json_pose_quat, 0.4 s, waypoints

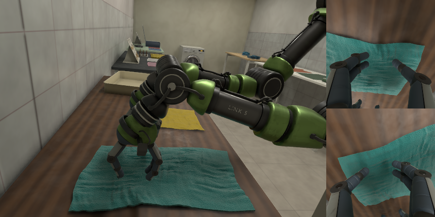R 711 -97 911, -1 0 -100, -99 15 1, 52, tips 0 -35 145, 12 34 146, -12 34 147. L 714 99 912, 0 0 -100, 99 13 0, 52, tips 0 35 145, 12 -34 147, -12 -34 147. Base. Camera 689 499 1249, -6 -93 -37, -99 3 10
{"right": {"position": [0.711, -0.097, 0.911], "rotation": [0.003, 0.653, -0.757, -0.003], "gripper": 0.052, "thumb": [0.000, -0.035, 0.145], "index": [0.012, 0.034, 0.146], "middle": [-0.012, 0.034, 0.147]}, "left": {"position": [0.714, 0.099, 0.912], "rotation": [0.002, -0.661, -0.750, -0.001], "gripper": 0.052, "thumb": [0.000, 0.035, 0.145], "index": [0.012, -0.034, 0.147], "middle": [-0.012, -0.034, 0.147]}, "base": [0.000, 0.000, 0.000]}

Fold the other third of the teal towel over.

{"right": {"position": [0.708, -0.105, 0.838], "rotation": [0.001, 0.646, -0.764, 0.001]}, "left": {"position": [0.724, 0.091, 0.838], "rotation": [-0.001, -0.667, -0.745, -0.002], "thumb": [0.000, 0.036, 0.145], "middle": [-0.012, -0.034, 0.146]}}
